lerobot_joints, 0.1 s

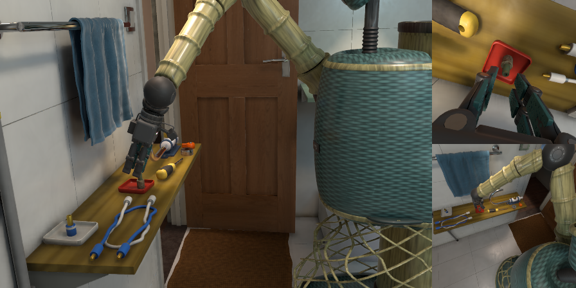R joints 143 -2 35 104 -58 -39 82, 751 77 70, 38 -6 -92, 16 99 0, 32. Torso joints 406. Base. Camera 573 1246 457, -5 -96 -27, -100 6 -4
{"j1.pos": 142.6, "j2.pos": -2.2, "j3.pos": 35.4, "j4.pos": 103.5, "j5.pos": -58.1, "j6.pos": -39.0, "j7.pos": 81.9, "grip.pos": 29, "t1.pos": 406.4, "forward.pos": 0.0, "left.pos": 0.0, "turn_left.pos": 0.0}

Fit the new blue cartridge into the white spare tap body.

{"j1.pos": 142.4, "j2.pos": -3.1, "j3.pos": 37.2, "j4.pos": 100.9, "j5.pos": -56.2, "j6.pos": -41.4, "j7.pos": 80.7, "grip.pos": 29, "t1.pos": 405.8, "forward.pos": 0.0, "left.pos": 0.0, "turn_left.pos": 0.0}
